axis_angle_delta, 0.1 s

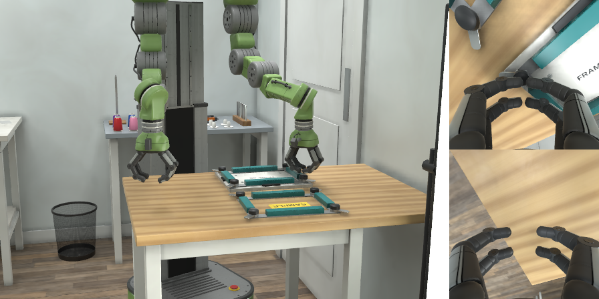R 504 -422 74, 0 0 -100, 69 73 0, 37, tips 18 -26 130, 18 26 131, -18 26 131, -18 -26 130. L 576 100 42, -4 7 -100, -92 -39 0, 4, tips 18 10 131, 18 -10 130, -18 -10 130, -18 9 130. Base. Camera 1958 -1179 509, -80 56 -20, 57 82 0

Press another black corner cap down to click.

right position: 0.0 0.0 0.0; gripper: 3.7; index: 0.0 0.0 0.0; middle: 0.0 0.0 0.0; ring: 0.0 0.1 0.0
left position: 0.3 0.8 -0.8; rotation: 0.94 -0.34 0.07 0.3; gripper: 0.4; thumb: 0.0 0.0 0.0; index: 0.0 0.0 0.0; middle: 0.0 0.0 0.0; ring: 0.0 0.0 0.0
base: 0.0 0.0 0.0
